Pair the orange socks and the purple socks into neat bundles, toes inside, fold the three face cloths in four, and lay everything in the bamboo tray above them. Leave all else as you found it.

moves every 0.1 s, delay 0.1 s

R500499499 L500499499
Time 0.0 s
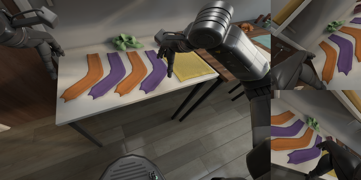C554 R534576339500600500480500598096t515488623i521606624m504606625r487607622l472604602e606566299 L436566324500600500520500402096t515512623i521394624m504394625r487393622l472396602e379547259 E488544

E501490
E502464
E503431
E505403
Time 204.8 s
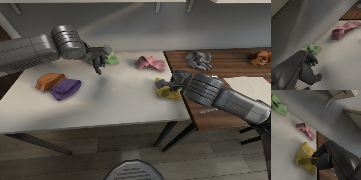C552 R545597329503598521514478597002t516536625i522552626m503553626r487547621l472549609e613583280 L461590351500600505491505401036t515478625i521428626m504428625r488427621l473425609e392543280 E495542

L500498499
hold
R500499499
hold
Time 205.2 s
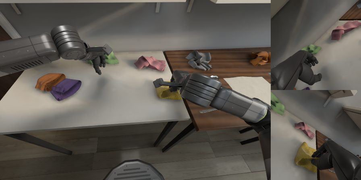C552 R545597328503598521516479596001t516536625i522552626m503553626r487547621l472549609e612583281 L461590352500600505491505401036t515478625i521428626m504428625r488427621l473425609e392543280 E495542

R501500498500499499500
R502502497500497499500e508495495
R504504497500496500500e513491491
R506506497501496500500e516490488
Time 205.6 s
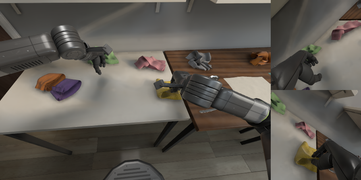C552 R545598328503598521513479597001t516536625i522552626m503553626r487547621l472549609e614581279 L461590352500600505491505401036t515478625i521428626m504428625r488427621l473425609e392543280 E495542

R507507497501496500500e516492486
R507508496501495500500
R506509497501495500500
R506510497501495500500
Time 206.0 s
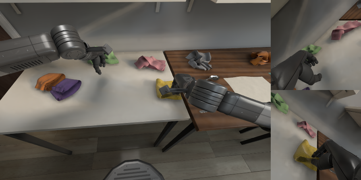C552 R548601327502597522507478597001t516536625i522552626m503553626r487547621l472549609e620579273 L461590351500600505491505401036t515478625i521428626m504428625r488427621l473425609e392543280 E495542

R505510498501496500500
R505510498501496500500
R504510498502496500500
R504510498502496500500
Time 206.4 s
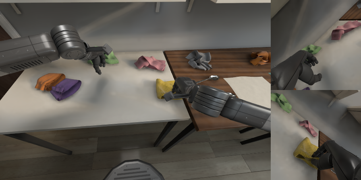C552 R550606327501597524502476597001t516536625i522553626m503553626r487547621l472549609e624578268 L461590352500600505491505401036t515478625i521428626m504428625r488427621l473425609e392543280 E495542

R504508499502497500500
R503507500501498500500
R502505500501499500500
hold
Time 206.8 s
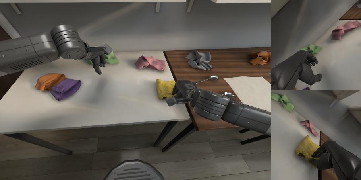C552 R551609327500597526499474597001t516536625i522553626m503553626r487547621l472549609e626577264 L461590352500600505491505401036t515478625i521428626m504428625r488427621l473425609e392543280 E495542

hold
hold
hold
R500499498t502529487i497483493m501491495r500502501l500502501
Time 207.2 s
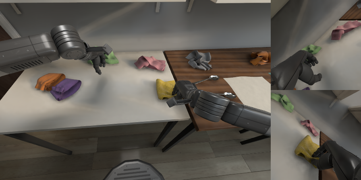C552 R551609327500597526499474597001t516536625i522553626m503553626r487547621l472549609e626577264 L461590352500600505491505401036t515478625i521428626m504428625r488427621l473425609e392543280 E495542

R500498497t501514494i499498499m501501498r500508501l498509501
R500497496t499495499i497510500m501512499r500518501l499516501
R500496497t498488499i496517500m501511499r500518500l500516500
R500495497t500485500i498516499m500514500r501513500
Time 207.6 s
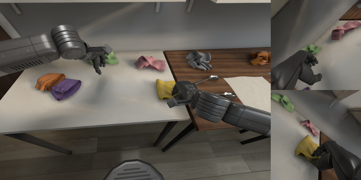C552 R551609326500597526499474597013t515534624i522560626m504562625r487562622l471564610e627577264 L461590352500600505491505401036t515478625i521428626m504428625r488427621l473425609e392543280 E495542

R500495498t500490500i498511498r500507499l501507499
R500495497t500497500i499503499m500504500
R500496497499500500500t500500501i500499500
R499496497t500502500i500501500m500501500r500499500l500499500
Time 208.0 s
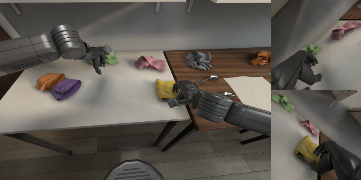C552 R552607325500597525499475597030t515524624i521570625m504569625r487569621l472570609e627576263 L461590352500600505491505401036t515478625i521428626m504428625r488427621l473425609e392543280 E495542

R499496498t500507499i500499500m500499500r500497500l500497500
R499496499t501512498i500497500m500498500r500496500
Rt501512497i500495499m500497499
Rt500495501i500499500m500500501r500503500l501503500
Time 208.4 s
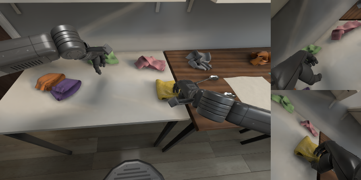C552 R551606325500597525499475597018t516535622i521567625m504567625r487565621l472568609e627576264 L461590352500600505491505401036t515478625i521428626m504428625r488427621l473425609e392543280 E495542

Rm500501501
Ri500502501l500503500
hold
hold
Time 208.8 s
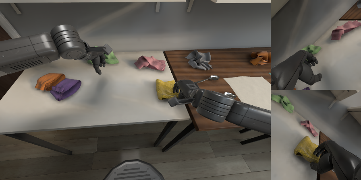C552 R551606325500597525499475597028t515526624i521568625m504568626r487569621l472571609e627576264 L461590352500600505491505401036t515478625i521428626m504428625r488427621l473425609e392543280 E495542

hold
R500489500496500500500
R500478500492500500500
R500472501491500500500
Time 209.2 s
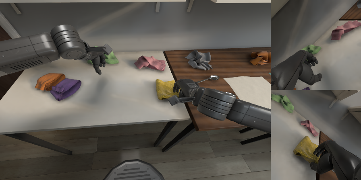C552 R551603325500598520499480598028t515526624i521568626m504568626r487569621l472571609e626574266 L461590352500600505491505401036t515478625i521428626m504428625r488427621l473425609e392543280 E495542

R499475501493500500500
R498480502495500500500
R496484504497499500500
R492487508497499500500
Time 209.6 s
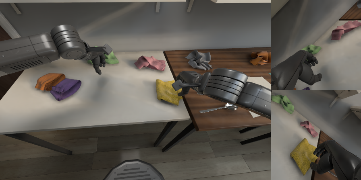C552 R551595326500599512498488599028t515526624i521568626m504568626r487569621l472571609e624572271 L461590352500600505491505401036t515478625i521428626m504428625r488427621l473425609e392543280 E495542

R488489513
R483490519498499500500
R479491523
R475492528499498500500
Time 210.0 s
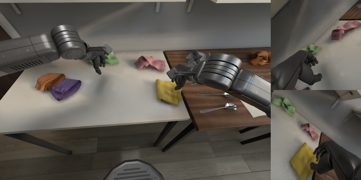C552 R545591332499600509497491600028t515526624i521568626m504568626r487569621l472571609e617573280 L461590352500600505491505401036t515478625i521428626m504428625r488427621l473425609e392543280 E495542

R472492532
R469494534500498500500
R468495536
R467496537500498500500
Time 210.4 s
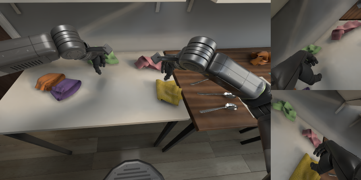C552 R534589346499600508495492600028t515526624i521568626m504568626r487569621l472571609e604573292 L461590351500600505491505401036t515478625i521428626m504428625r488427621l473425609e392543280 E495542

R468497536500498500500
R470497533
R474498529501499500500
R484499517501499500500
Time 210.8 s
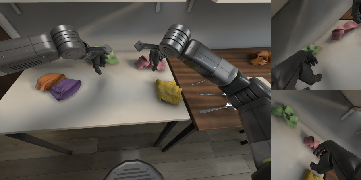C552 R522589359499600507493493599028t515526624i521568626m504568626r487569621l472571609e591571300 L461590351500600505491505401036t515478625i521428626m504428625r488427621l473425609e392543280 E495542

R494499507
hold
hold
hold
